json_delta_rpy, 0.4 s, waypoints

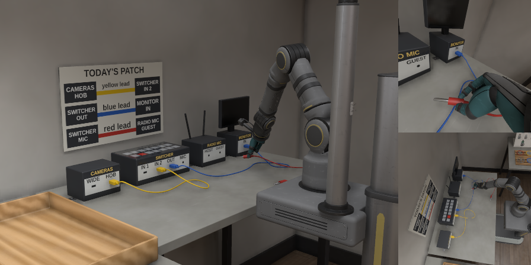R 510 -227 62, 43 17 -88, 22 -97 -8, 1, tips 11 30 104, 16 49 105, 5 38 52. Base. Camera -601 1242 522, 67 -71 -20, -73 -69 0

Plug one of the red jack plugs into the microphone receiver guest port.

{"arm": {"position": {"x": 82.8, "y": -5.1, "z": -14.0}, "rotation": {"roll": -1.9, "pitch": -12.1, "yaw": -12.4}, "grip": 0.00, "thumb": {"thumb_x": 7.0, "thumb_y": 20.1, "thumb_z": -8.9}, "index": {"index_x": 0.7, "index_y": -19.6, "index_z": -9.1}, "middle": {"middle_x": 0.0, "middle_y": 0.2, "middle_z": 0.5}}}
